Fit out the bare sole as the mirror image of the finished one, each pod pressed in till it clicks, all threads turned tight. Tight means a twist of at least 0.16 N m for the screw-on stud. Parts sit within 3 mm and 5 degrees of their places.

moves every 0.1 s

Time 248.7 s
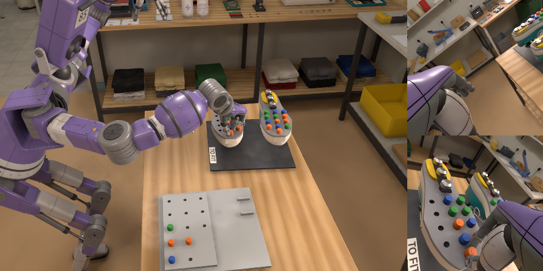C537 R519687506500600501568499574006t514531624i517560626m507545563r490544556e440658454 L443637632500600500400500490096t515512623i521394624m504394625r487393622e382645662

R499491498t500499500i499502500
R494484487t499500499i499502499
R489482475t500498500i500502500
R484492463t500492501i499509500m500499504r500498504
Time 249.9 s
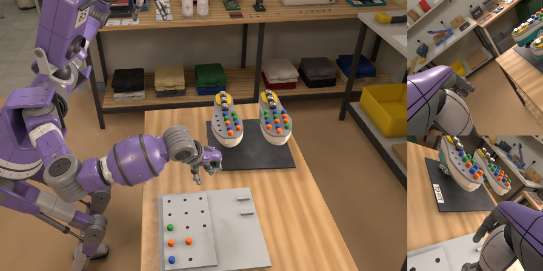C537 R496694455501600501568498573023t515521624i515573625m507544573r490540566e412664426 L443637631500600500400500490096t515512623i521394624m504394625r487393622e382645662

R479517452
R479516452
R479516452
R479517451500500500500
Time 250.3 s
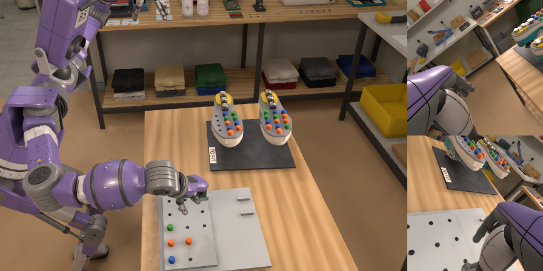C537 R486701433502600502568497573023t515520624i515573625m507543574r490540566e401666420 L443637632500600500400500490096t515512623i521394624m504394625r487393622e382645662

R480517453
R479517452500500500500
R479517452
R482518459500500500500
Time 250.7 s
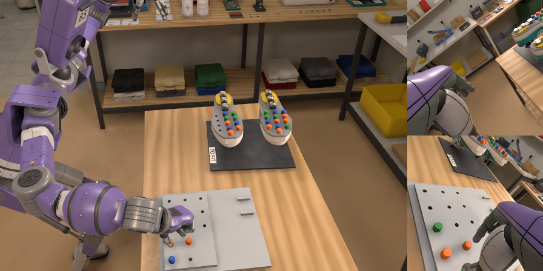C537 R477709413502600503568496573023t515520624i515573625m507543574r490540566e395667418 L443637631500600500400500490096t515512623i521394624m504394625r487393622e382645662

R487517469
R493511483
hold
hold
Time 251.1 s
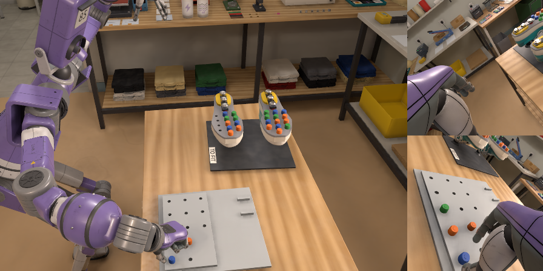C537 R474712406502600503568497573023t515520624i515573625m507543574r490540566e395667418 L443637632500600500400500490096t515512623i521394624m504394625r487393622e382645662

R500499501
R500501500t500502500i500497500
R500508500t500504500i500495500
R501515501
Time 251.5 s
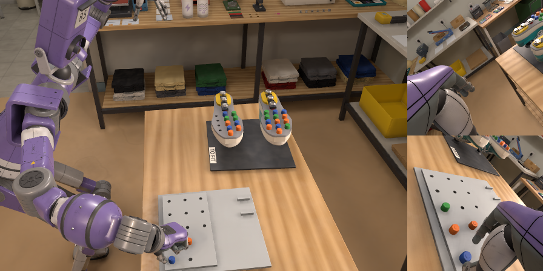C537 R474715407502600502568497573018t515523624i515569625m507543574r490540566e394668418 L443637632500600500400500490096t515512623i521394624m504394625r487393622e382645662

R500513501t500503501i500495500
R500508500t500503501i500495500
R500504500t500504500i500495500
R500502500t500506500i500495500
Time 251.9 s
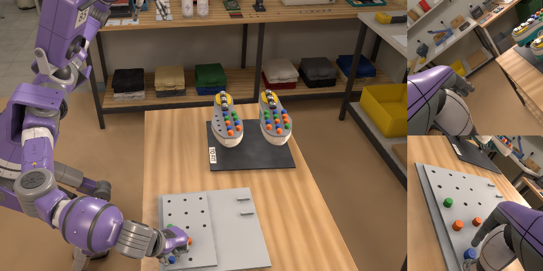C537 R474718407502600502568497573012t515527625i515564626m507543574r490540566e394668418 L443637631500600500400500490096t515512623i521394624m504394625r487393622e382645662

R500501500t500506500i500495500
Ri500495500
Rt500505500i501494500
Rt500505498i501495498
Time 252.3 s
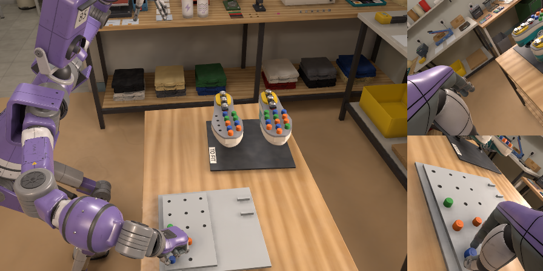C537 R474718407502600502568497573006t515531625i516560626m507544574r490540566e394668418 L443637632500600500400500490096t515512623i521394624m504394625r487393622e382645662

Rt501510497i502491497m500500497r500500498
Rt501514495i502487495r500500497
Rt501513496m500500497
R500497500t501513496i502487495m500500497r500500497
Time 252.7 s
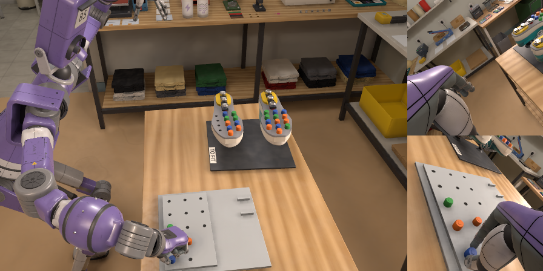C537 R474718407502600502568497573005t515532624i516560626m507544571r490540563e394668418 L443637631500600500400500490096t515512623i521394624m504394625r487393622e382645662

R500493500m500500497r500500497
R500487500m500500497
R501483503m500500497r500501497
R505483519
